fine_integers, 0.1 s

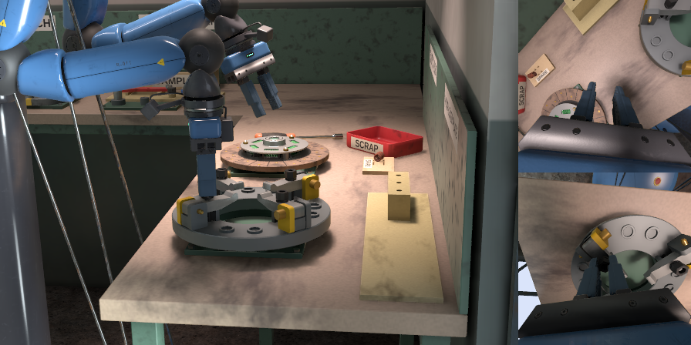R 265 -236 110, 0 0 -100, -1 100 0, 18. L 400 66 177, 38 -18 -91, -85 -45 -27, 30. Base. Camera 228 -1557 511, 9 96 -28, 99 -10 -2
26464,-23604,10970,-154,31403,-28,1756,39992,6647,17744,-25483,16222,-6638,3008,0,0,0

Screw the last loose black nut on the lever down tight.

26472,-23603,10957,7528,30493,-32,0,40006,6647,17737,-25484,16221,-6652,3008,6,-12,0
